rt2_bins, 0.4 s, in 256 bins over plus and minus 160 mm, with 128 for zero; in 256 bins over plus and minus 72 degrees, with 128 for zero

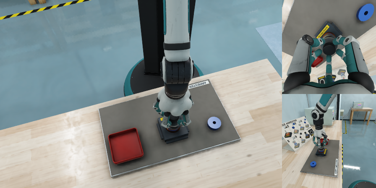R 616 80 117, 0 0 -100, 98 21 0, 45, tips 0 -31 146, 29 -9 146, 18 25 146, -18 25 146, -29 -10 146. Camera 982 79 833, -52 -14 -84, -14 99 -8

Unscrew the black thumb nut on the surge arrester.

0 128 128 128 128 127 47 181 128 128 128 128 128 128 128 128 128 128 128 128 128 128 128
